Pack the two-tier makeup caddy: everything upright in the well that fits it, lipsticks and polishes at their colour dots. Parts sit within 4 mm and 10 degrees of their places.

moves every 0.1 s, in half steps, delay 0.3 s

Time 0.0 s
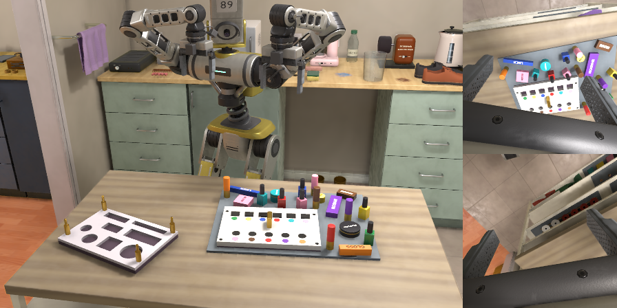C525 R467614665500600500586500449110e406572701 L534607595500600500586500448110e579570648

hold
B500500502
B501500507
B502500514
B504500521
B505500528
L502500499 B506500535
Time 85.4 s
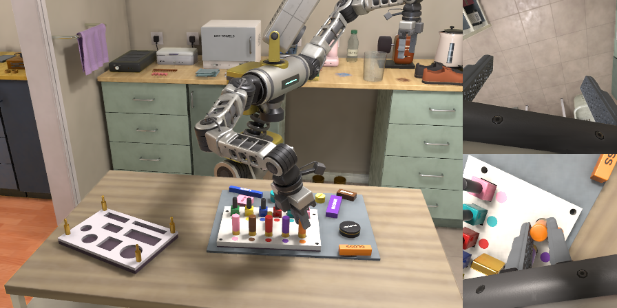C525 R541670508530594518551500414018e482626556 L664607699500600500562500579110e616570750

R500468500
R501460502
R506458508499496503521
R520472528495484507500
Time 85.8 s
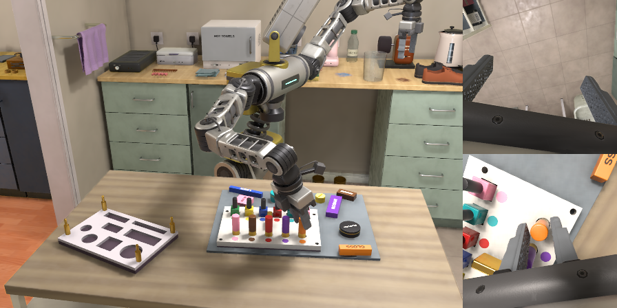C525 R541669508530593518551500414027e482625556 L664607699500600500562500579110e616570750

R535488550492474511500
R544500563491470513500e509494496
R549504570491468513500
R550506572490468511500
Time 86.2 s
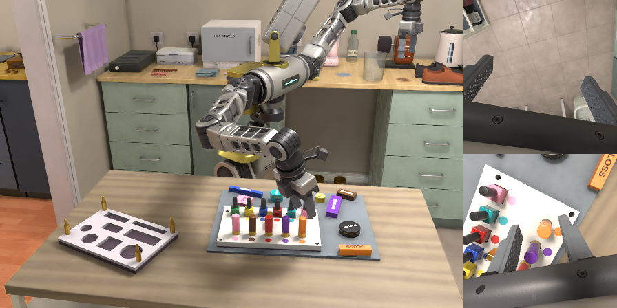C525 R543661511527594518556500417048e483624556 L664607699500600500562500579110e616570750

R549508570488468512500
R550508567487468511500
R552508568488468508500
R550514567488468508500
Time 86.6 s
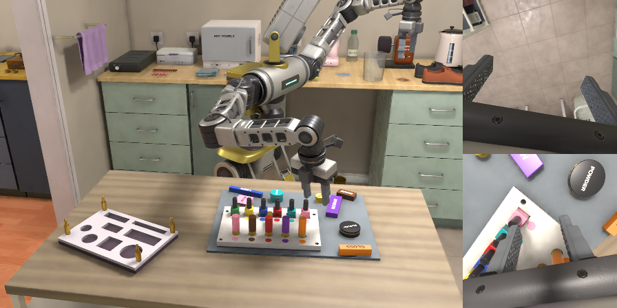C525 R554662526514598515574500432048e486623555 L664607699500600500562500579110e616571750

R545522563486470509500
R535540545487474506500
R521556525490478503500
R508552512
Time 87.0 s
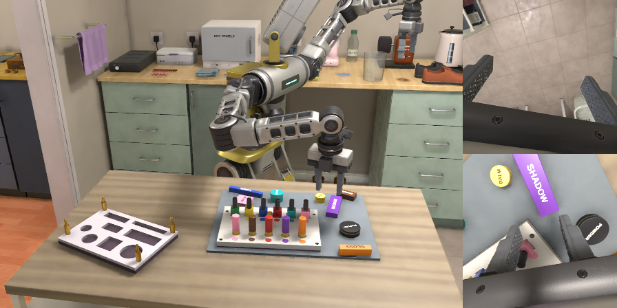C525 R565664541504600507588500453048e494624554 L664607699500600500562500579110e616571750

R502536504498496501500
R500516500
hold
hold
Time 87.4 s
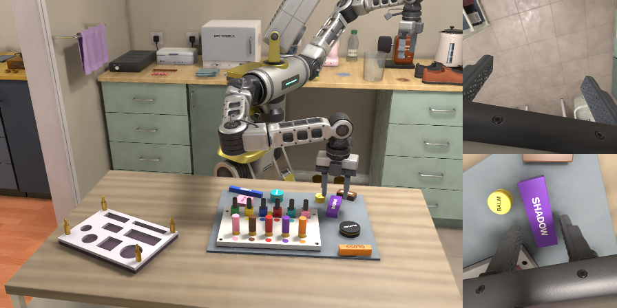C525 R570674548500600500594500467048e498628554 L664607699500600500562500579110e616571750

R501514497502502499500
R501526497
R500522500
R500512500
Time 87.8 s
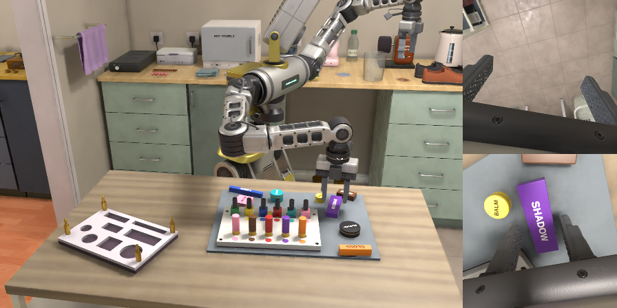C525 R570676548500600500595500467048e498629554 L664607699500600500562500579110e616571750

R500506500
hold
hold
R500500500500500500481
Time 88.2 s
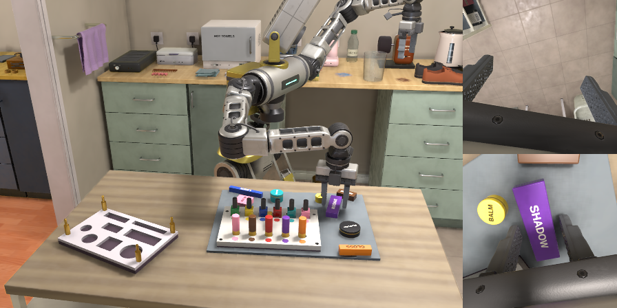C525 R570681548500600500594500467048e498630554 L664607699500600500562500579110e616571750

hold
hold
hold
R500490500500502500496
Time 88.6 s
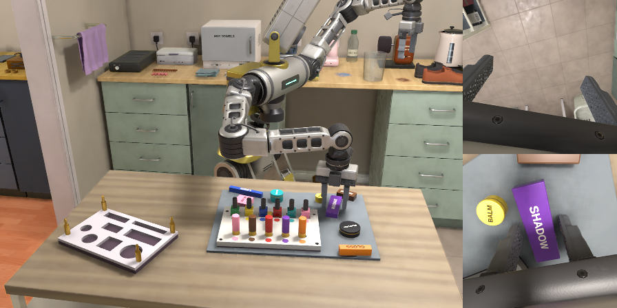C525 R570681548500600500594500467034e498630554 L664607699500600500562500579110e616571750

R500474500
R497448499500506500500
R490422498500514500500
R477412493500522500500
R457422489500528500500
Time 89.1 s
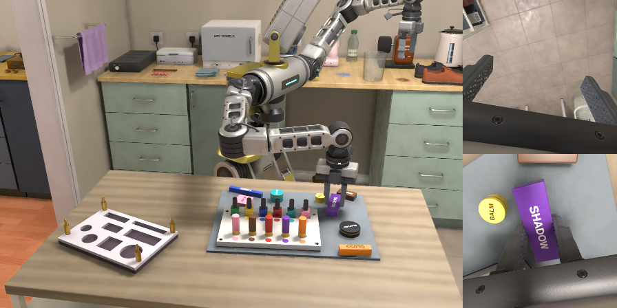C525 R570678548500600500594500466033e498629554 L664607699500600500562500579110e616571750

R434446483500532500500
R414476477501534502500
R401494474501534502500
R397500474500534500500
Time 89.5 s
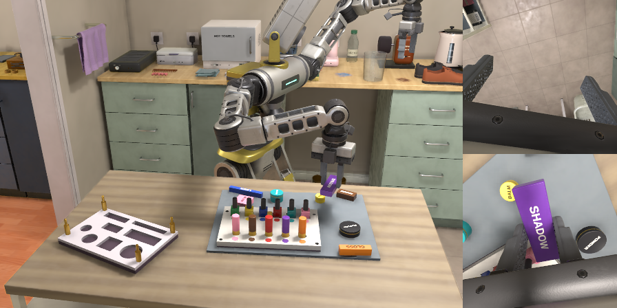C525 R565661546500600500588500452033e495624554 L664607699500600500562500579110e616571750

R396500472500532500500
R396500472500532500500
R394500473500534500500
R394500473500534500500
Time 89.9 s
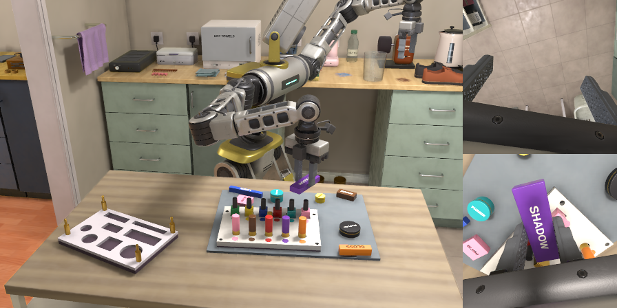C525 R544658541500600500572500431033e476621558 L664607699500600500562500579110e616571750

R394500473501532502500
R395500470501532502500e446490546
R395500470500534500500e452494547
R396500472500534500500e459494544
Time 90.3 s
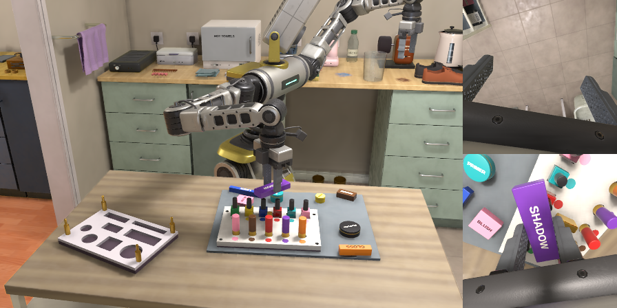C525 R520658535501600500552500415033e458618569 L664607699500600500562500579110e616571750

R394500473501532502500
R395500470498532501500
R393500471498532501500
R394498473501534502500
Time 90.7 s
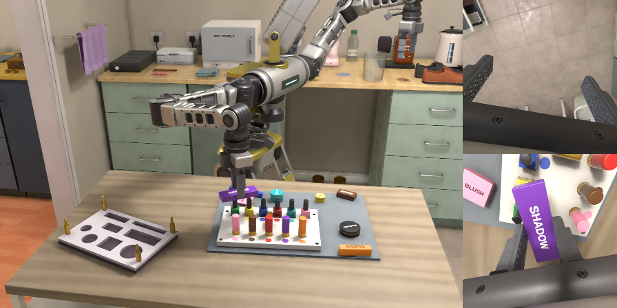C525 R497658528501600500529500404033e447615579 L664607699500600500562500579110e616571750

R396498472501534502500e490500516
R396500472498532501500e494500510
R394500473498532501500e496500506
R396498472498534501500e503502492
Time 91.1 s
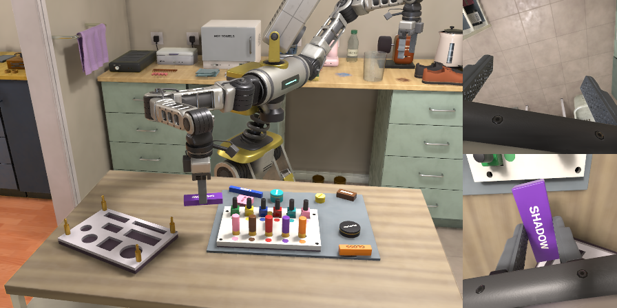C525 R473658522501600501504501400033e442613586 L664607699500600500562500579110e616571750

R406510474501534502500
R416532478501532502500
R438552481499530503500
R464570489498528501500
